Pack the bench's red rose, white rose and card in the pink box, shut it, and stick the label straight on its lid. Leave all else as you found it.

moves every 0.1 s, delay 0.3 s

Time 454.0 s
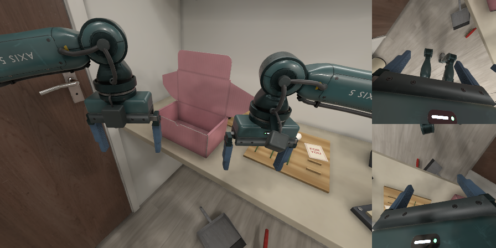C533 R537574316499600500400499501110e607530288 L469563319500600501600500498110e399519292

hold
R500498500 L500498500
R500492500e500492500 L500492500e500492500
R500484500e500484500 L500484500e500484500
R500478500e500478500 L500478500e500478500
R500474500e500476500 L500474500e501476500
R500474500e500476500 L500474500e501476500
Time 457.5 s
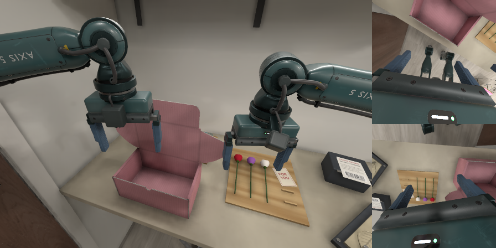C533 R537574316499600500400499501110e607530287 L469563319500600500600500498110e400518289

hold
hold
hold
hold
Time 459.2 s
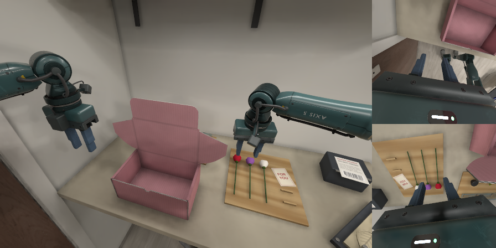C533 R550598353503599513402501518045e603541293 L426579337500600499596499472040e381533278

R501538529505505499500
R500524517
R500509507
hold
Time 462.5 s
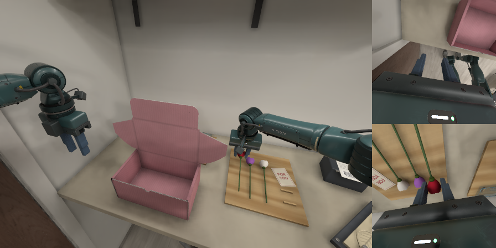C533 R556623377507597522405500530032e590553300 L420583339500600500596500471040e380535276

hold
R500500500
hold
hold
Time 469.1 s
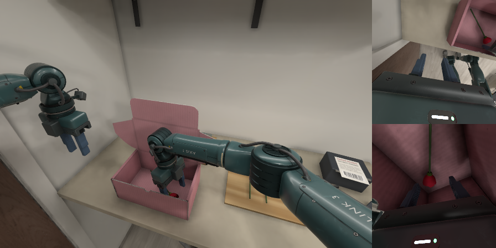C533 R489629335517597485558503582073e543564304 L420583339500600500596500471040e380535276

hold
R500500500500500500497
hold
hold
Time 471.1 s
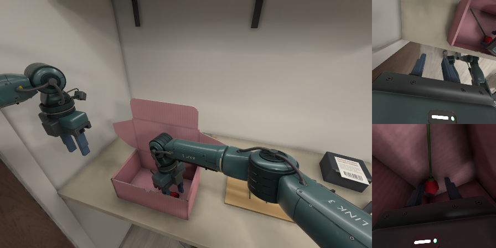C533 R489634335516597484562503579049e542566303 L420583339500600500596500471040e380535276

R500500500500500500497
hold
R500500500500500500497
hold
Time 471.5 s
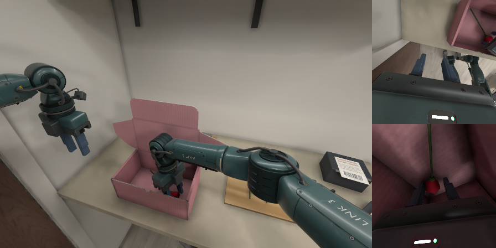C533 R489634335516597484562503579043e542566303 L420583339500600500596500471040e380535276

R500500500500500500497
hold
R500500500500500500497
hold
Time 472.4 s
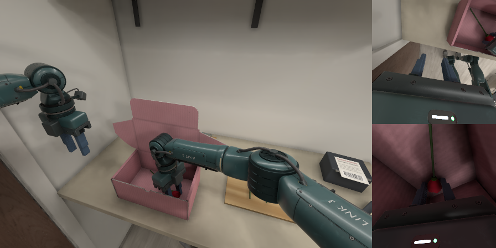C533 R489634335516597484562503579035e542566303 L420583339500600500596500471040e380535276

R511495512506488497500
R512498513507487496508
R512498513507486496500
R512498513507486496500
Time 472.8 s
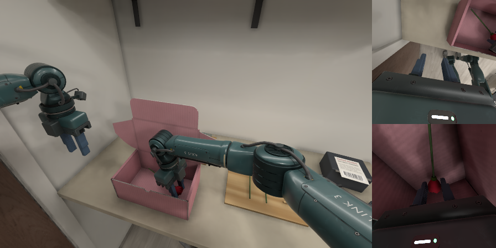C533 R492631338521598493551496586032e544563305 L420583339500600500596500471040e380535276

R510498511506488497500
R506499507
R502500502501498499500
R500500500500500500508
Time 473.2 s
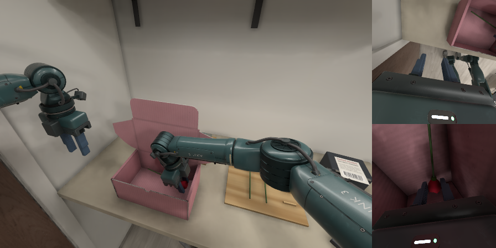C533 R497630343526596506535485593032e548560306 L420583339500600500596500471040e380535276

hold
hold
hold
R500508500
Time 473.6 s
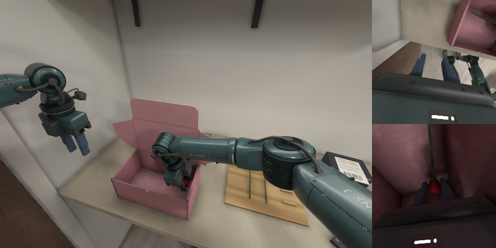C533 R498630345527596510529482594031e549560306 L420583339500600500596500471040e380535276

R500515500500500500512
R500512500
hold
hold
hold
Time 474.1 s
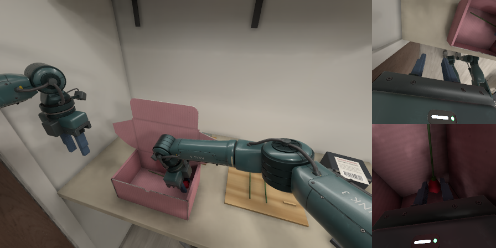C533 R498633345526596510529482594031e549561306 L420583339500600500596500471040e380535276

hold
R499477496
R498454491500499500503
R500442488500494500500
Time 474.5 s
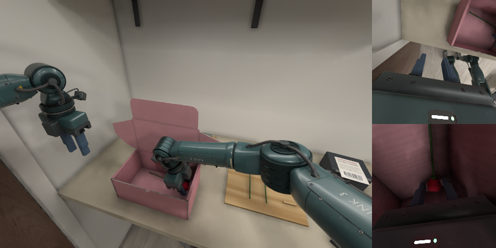C533 R498634345526596510529482594042e548562305 L420583339500600500596500471040e380535276

R504445485498489500500
R511449482497483500500
R519453479496477500500
R531463479495475500500
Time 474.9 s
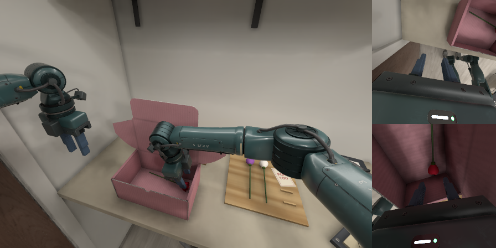C533 R498618342526596511526482595045e553553307 L420583339500600500596500471040e380535277

R541475481495475500500
R550487486495474500500
R555497492495474500500
R555505500495475500500
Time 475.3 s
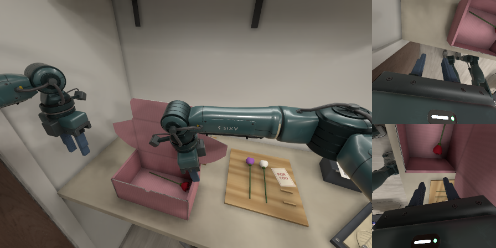C533 R508598333521597514492487599045e567542307 L420583339500600500596500471040e380535277

R555509507495475500500
R553513513495475500500
R551515517496475500500
R548517522496475500500
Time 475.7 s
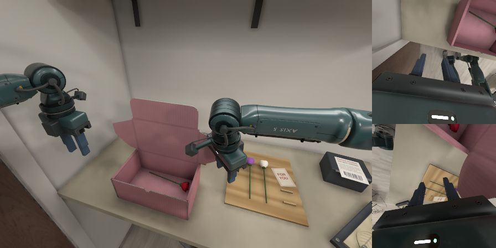C533 R531597331515598516456493589045e592541300 L420583339500600500596500471040e380535276

R547517526496474500500
R544518529496474500500
R542519531496475500500
R540520535497479500500
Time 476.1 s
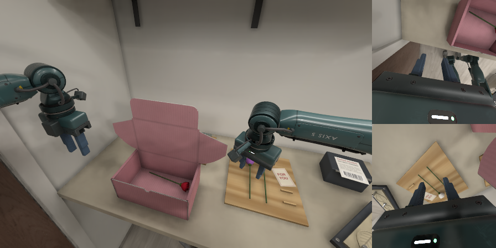C533 R552603339509599514426497568045e608544289 L420583339500600500596500471040e380535276

R538521537498484500500
R533523537
R527525534500497499500
R516517522
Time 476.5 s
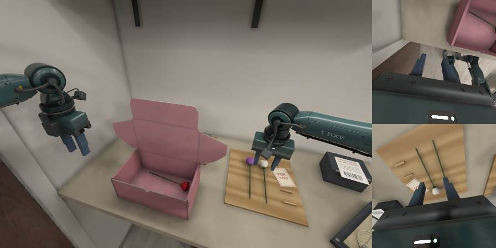C533 R570611353504599511409499540045e612547286 L420583339500600500596500471040e380535276

hold
hold
hold
hold
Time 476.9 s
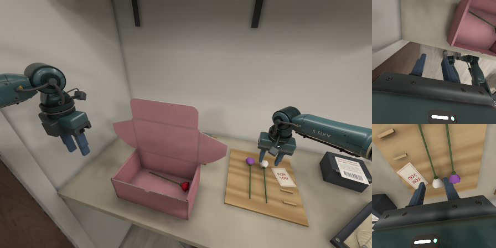C533 R579620365504599511407500536045e606552290 L420583339500600500596500471040e380535276

hold
R503508512500497500500
R507517522500494500500
R506523519500495500500
R503523510
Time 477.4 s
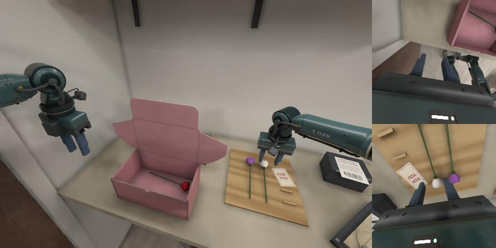C533 R579619365504599511407500536045e606552290 L420583339500600500596500471040e380535276

R502522505
R501520503
R501513502
R500505500
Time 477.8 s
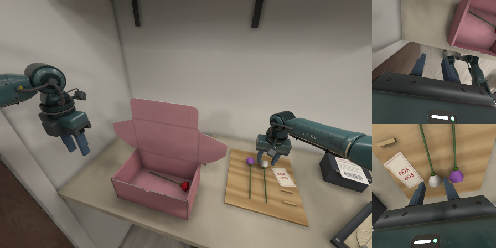C533 R581628372503599511405500530045e599556295 L420583339500600500596500471040e380535276

hold
R500500500500500500497
R500500500500500500496
R500500500
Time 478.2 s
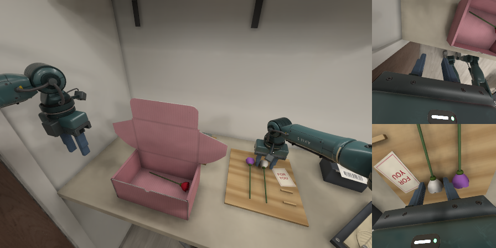C533 R581634373504599511405500530045e597559295 L420583339500600500596500471040e380535276

R500500500500500500497
hold
R500500500500500500497
hold
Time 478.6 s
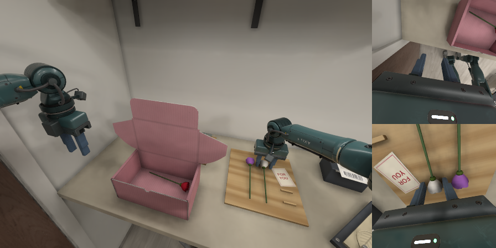C533 R581634373504599511405500530041e597559295 L420583339500600500596500471040e380535276

R500500500500500500497
hold
hold
R500497500
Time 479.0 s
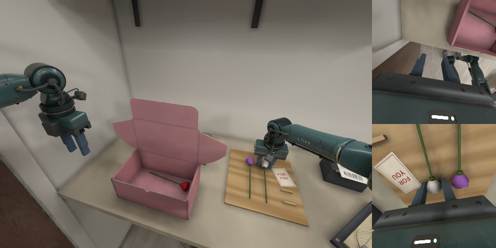C533 R581634373504599511405500530036e597559296 L420583339500600500596500471040e380535276

R498486499500500500497
R495473498500500500496
R487468494500500500508
R481471490
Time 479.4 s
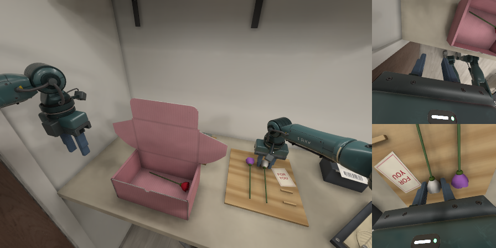C533 R581633373504599511405500530033e597559295 L420583339500600500596500471040e380535276

R486482492500500500508
R495494497
hold
hold
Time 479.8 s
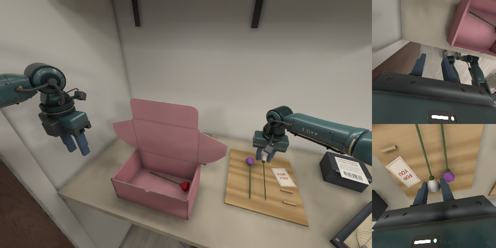C533 R576620370504599512405500530031e601553294 L420583339500600500596500471040e380535277

hold
R500500500500500500508
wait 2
R492484488500507500500
R483468475499514500500
R476462469499519499500
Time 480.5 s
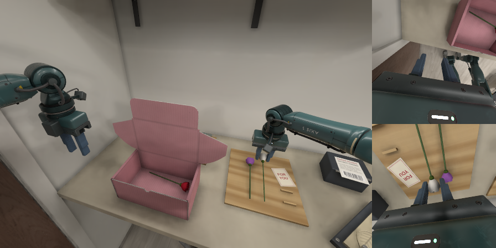C533 R575620369504599512405500530029e601553294 L420583339500600500596500471040e380535276

R472465468498522499500
R469468469498524499508e501483501
R467470470498524500500e495484504
R462473471498524500500e490484507
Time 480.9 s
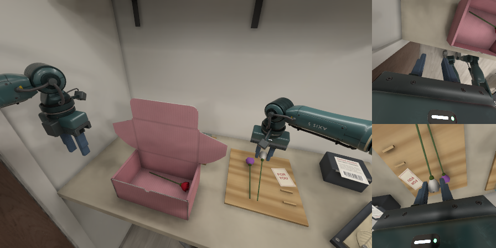C533 R571611363505599511409500542029e605548291 L420583339500600500596500471040e380535277

R459477472498524499500e486489510 Le501500501
R457480474498524499500e481492513
R454483476498524500500e475492516
R452490480498524500500e471495517
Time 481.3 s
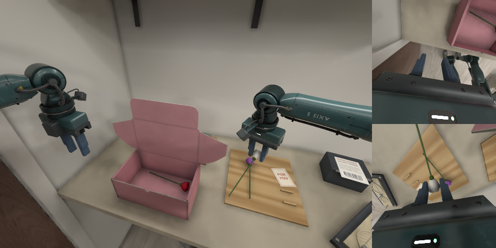C533 R558598350509599506429502570028e604541292 L420584339500600500596500471040e380535277

R450494484498524499500e465495518
R448500487498524499500
R448504492499524499500
R448510497499524500500
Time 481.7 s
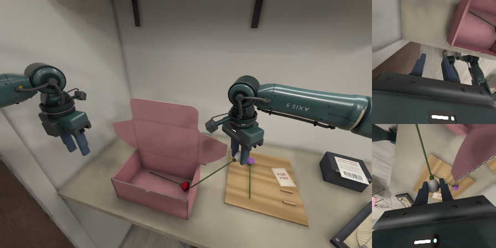C533 R536590338512599499461506592028e594538298 L420583339500600500596500471040e380535276

R448515501499524500500
R451520505499523500500
R452523509500522499500
R458527513500516499500
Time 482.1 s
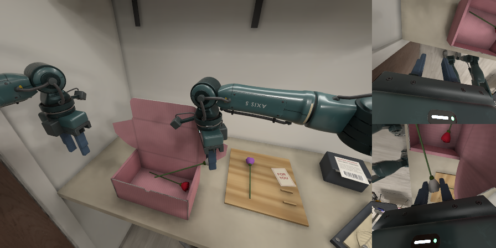C533 R514591334512599492496509600028e576538305 L420583339500600500596500471040e380535276

R463529514500510500500
R479519510
R493508505
R500501502501500501500
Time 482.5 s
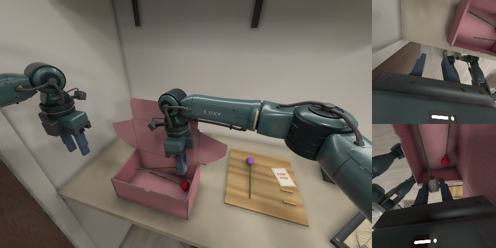C533 R494601336510599486526511596028e555544308 L420583339500600500596500471040e380535276

hold
hold
R499523497
R498546493
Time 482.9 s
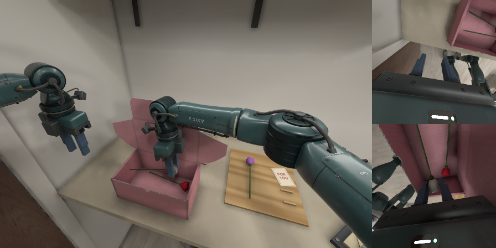C533 R488606339508599486530511595028e548546307 L420583339500600500596500471040e380535276

R497555492
R497549494
R498541495
R499530496500499500515
